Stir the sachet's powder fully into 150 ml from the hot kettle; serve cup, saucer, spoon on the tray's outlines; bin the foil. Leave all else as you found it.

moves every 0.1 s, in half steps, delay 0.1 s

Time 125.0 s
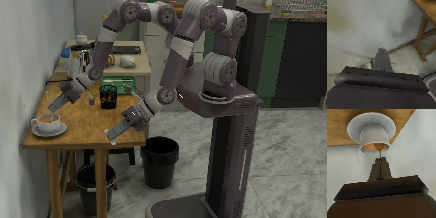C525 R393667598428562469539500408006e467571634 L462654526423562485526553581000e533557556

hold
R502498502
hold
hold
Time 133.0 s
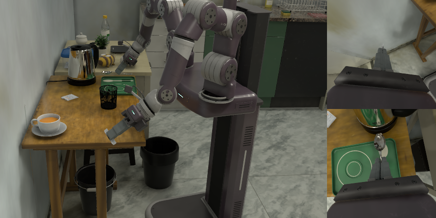C525 R443681759439579492487500599006e496580726 L462654526423562485526553581000e533557556

R505540507500504500500
R503530505
R502518500
hold
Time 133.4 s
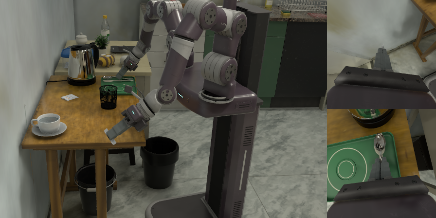C525 R444688760439579493489501599006e496585728 L462654526423562485526553581000e533557556

R500502498
hold
hold
hold
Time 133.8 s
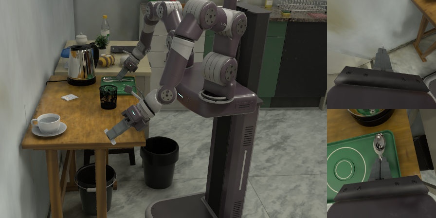C525 R444690760439579493489500599006e496587728 L462654526423562485526553581000e533557556

hold
R503496496
R501496496
R501496496
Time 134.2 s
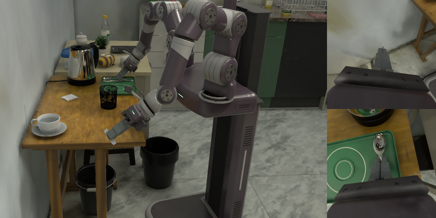C525 R444689760439579493489500599006e496586728 L462654526423562485526553581000e533557556

hold
hold
R502498498500500500520
hold
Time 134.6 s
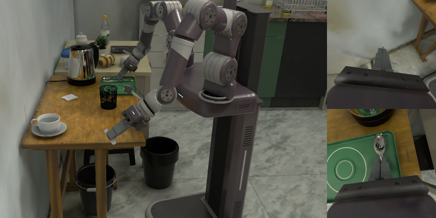C525 R444689760439579493489500599006e496586728 L462654526423562485526553581000e533557556

hold
hold
R500494498
R500480498
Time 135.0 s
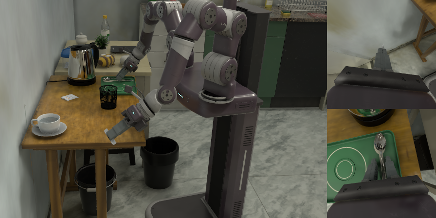C525 R444689760439579493489500599026e496586728 L462654526423562485526553581000e533557556

R499466494
R490454468496500499500
R477452437489498496500
R468462409477498490500
